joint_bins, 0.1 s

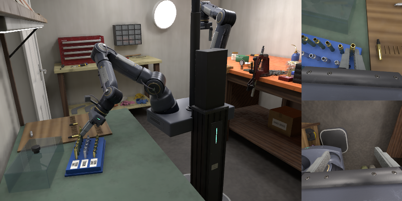R joints 50 -12 38 79 -12 106 -17, 302 -347 408, 0 0 -100, 0 -100 0, 110. L joints 50 42 -85 122 -62 -69 66, -28 646 71, 14 68 -72, 98 -20 0, 10. Torso joints 526. Base. Camera -1065 839 547, 84 -45 -31, -48 -87 -4

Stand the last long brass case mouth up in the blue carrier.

128 128 128 128 128 128 128 255 129 129 129 128 129 128 127 0 128 128 128 128
